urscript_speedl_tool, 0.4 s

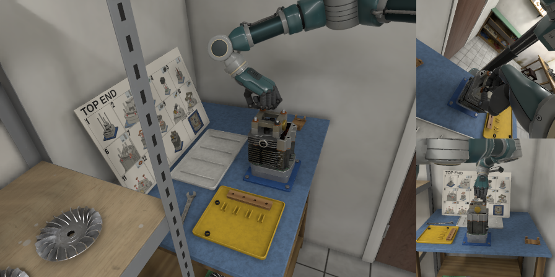R 120 441 764, 6 100 -2, 89 -6 -45, 7, tips 18 31 107, 18 63 108, 6 44 74, -10 40 66, -22 39 60. Base. Camera 1443, -6 57 82, 99 10 0

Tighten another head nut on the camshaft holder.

speedl(in_tool([-0.001, -0.001, 0.003, -0.01, -0.02, 0.11]), a=5)
rq_move(254)
set_thumb([0.000, 0.012, 0.000])
set_index([0.003, -0.012, 0.000])
set_middle([0.000, 0.000, 0.000])
set_ring([0.000, 0.000, 0.000])
set_little([0.000, 0.000, 0.000])
set_base([0.000, 0.000, 0.000])
